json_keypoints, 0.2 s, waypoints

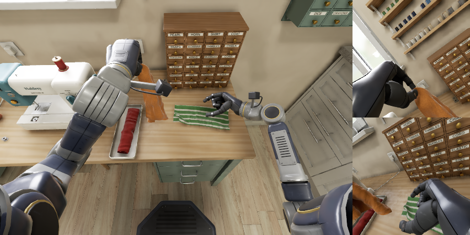R 512 -130 394, -3 87 -49, 100 3 -1, 39, tips 15 9 124, 15 84 126, 6 44 75, -10 40 66, -21 39 60. L 496 109 617, 65 0 -76, -76 0 -65, 0, tips 16 -39 123, 16 -54 124, 6 -45 63, -10 -43 56, -22 -42 51. Base. Head 0 55. Camera 105 0 903, 57 0 -82, 0 -100 0
{"right": {"points": [515.9, -234.8, 453.1, 482.8, -131.2, 394.3, 542.2, -129.5, 393.9], "thumb": [15.2, 9.4, 124.5], "index": [14.9, 83.7, 125.6], "middle": [6.4, 43.9, 74.7], "ring": [-10.1, 39.8, 65.9], "little": [-21.4, 39.1, 59.6]}, "left": {"points": [418.5, 109.2, 708.6, 488.3, 108.9, 610.5, 503.6, 108.9, 623.4], "thumb": [15.9, -39.5, 122.9], "index": [16.5, -54.1, 123.9], "middle": [6.4, -44.8, 63.1], "ring": [-10.1, -42.6, 55.8], "little": [-21.9, -42.0, 50.8]}, "base": [0.0, 0.0, 0.000], "head": [0.001, 0.961]}

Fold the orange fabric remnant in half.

{"right": {"points": [531.3, -223.3, 434.8, 496.7, -114.0, 388.5, 556.0, -111.7, 387.7], "thumb": [15.4, 9.1, 124.5], "index": [14.9, 83.9, 125.6], "middle": [6.4, 43.8, 74.7], "ring": [-10.4, 40.0, 65.9], "little": [-21.0, 39.1, 59.7]}, "left": {"points": [418.4, 109.3, 708.6, 488.2, 108.9, 610.5, 503.5, 108.9, 623.4], "thumb": [16.3, -52.0, 118.1], "index": [18.6, -42.0, 118.9], "middle": [6.4, -44.7, 62.9], "ring": [-10.5, -42.4, 56.0], "little": [-21.6, -42.0, 50.9]}, "base": [-0.2, 0.1, 0.000]}
